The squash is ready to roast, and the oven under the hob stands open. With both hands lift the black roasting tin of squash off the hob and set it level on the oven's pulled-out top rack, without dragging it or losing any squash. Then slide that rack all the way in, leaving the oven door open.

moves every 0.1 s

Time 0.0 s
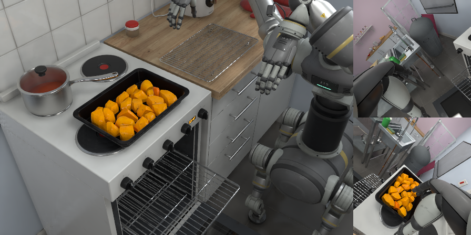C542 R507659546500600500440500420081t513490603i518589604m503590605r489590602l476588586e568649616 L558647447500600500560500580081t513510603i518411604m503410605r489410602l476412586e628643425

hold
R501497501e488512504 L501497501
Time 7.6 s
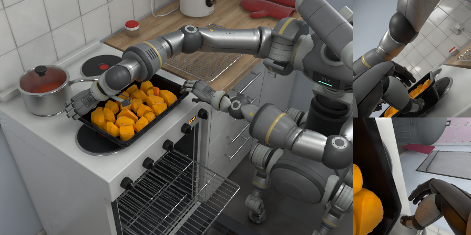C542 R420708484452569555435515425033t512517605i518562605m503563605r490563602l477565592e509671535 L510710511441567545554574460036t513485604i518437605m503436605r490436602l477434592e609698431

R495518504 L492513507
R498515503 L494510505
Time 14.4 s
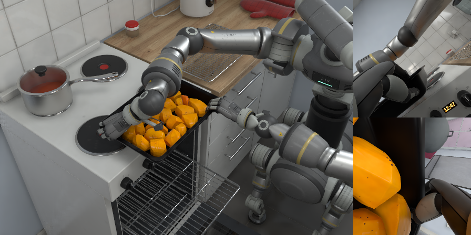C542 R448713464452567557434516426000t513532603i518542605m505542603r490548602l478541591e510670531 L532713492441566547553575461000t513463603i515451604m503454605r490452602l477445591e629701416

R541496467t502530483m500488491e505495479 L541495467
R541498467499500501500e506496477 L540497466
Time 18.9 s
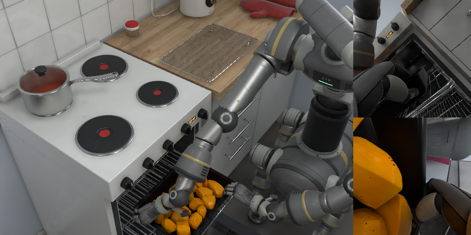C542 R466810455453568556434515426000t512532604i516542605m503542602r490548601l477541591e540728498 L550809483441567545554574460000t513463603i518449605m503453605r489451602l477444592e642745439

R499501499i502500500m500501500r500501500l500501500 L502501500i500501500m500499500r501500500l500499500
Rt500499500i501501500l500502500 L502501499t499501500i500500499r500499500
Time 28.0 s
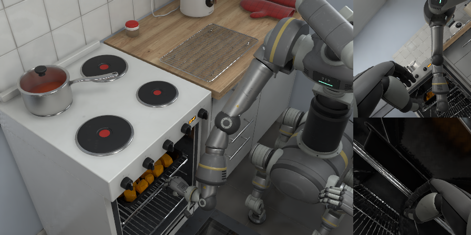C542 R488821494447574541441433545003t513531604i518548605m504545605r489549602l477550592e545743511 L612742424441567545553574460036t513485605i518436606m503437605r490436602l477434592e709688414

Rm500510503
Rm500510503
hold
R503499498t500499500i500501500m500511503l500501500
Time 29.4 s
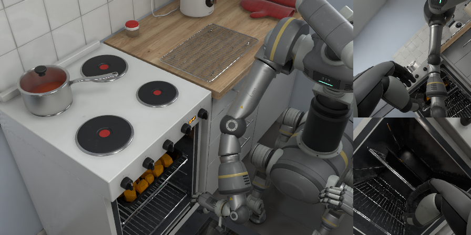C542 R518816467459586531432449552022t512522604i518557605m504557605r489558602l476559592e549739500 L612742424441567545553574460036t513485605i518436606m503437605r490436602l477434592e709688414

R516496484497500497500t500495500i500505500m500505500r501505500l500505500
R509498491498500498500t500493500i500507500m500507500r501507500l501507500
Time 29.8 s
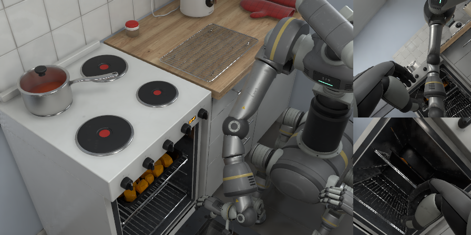C542 R523815462462588528430453553037t512515604i518565605m504564605r490565603l477567592e551738498 L612742424441567545553574460036t513485605i518436606m503437605r490436602l477434592e709688414

R500500500t500488500i500511500m500511500r500511500l500510499
Rt500491500i500508500m500509500r500508500l500507498
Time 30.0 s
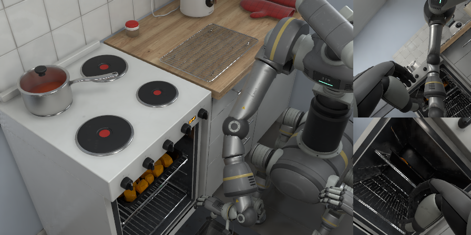C542 R523815462462588528430453553051t512508604i518571605m504571605r490572603l477575592e551738498 L612742424441567545553574460036t513485605i518436606m503437605r490436602l477434592e709688414

Rm500505500
hold
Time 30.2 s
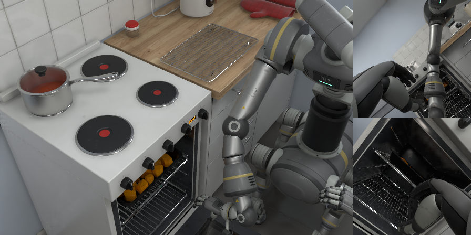C542 R523815462462588528430453553060t512503604i518575605m504576605r490576603l477576591e551738498 L612742424441567545553574460036t513485605i518436606m503437605r490436602l477434592e709688414

hold
hold
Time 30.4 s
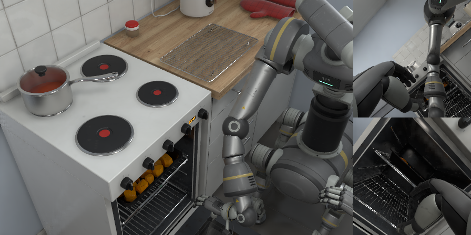C542 R523815462462588528430453553061t512502604i518576605m504576605r490576603l477575592e551738498 L612742424441567545553574460036t513485605i518436606m503437605r490436602l477434592e709688414

hold
hold
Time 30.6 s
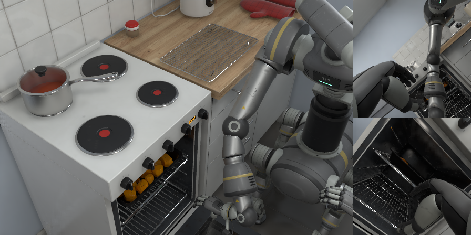C542 R523815462462588528430453553061t512502604i518576605m504576605r490576603l478575592e551738498 L612742424441567545553574460036t513485605i518436606m503437605r490436602l477434592e709688414

hold
hold
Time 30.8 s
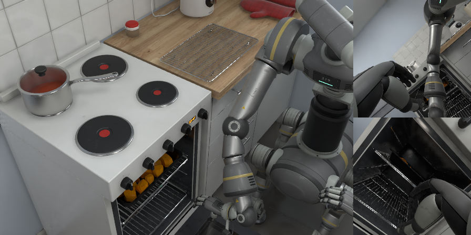C542 R523815462462588528430453553061t512502604i518576605m504576605r490576603l478575592e551738498 L612742424441567545553574460036t513485605i518436606m503437605r490436602l477434592e709688414

done
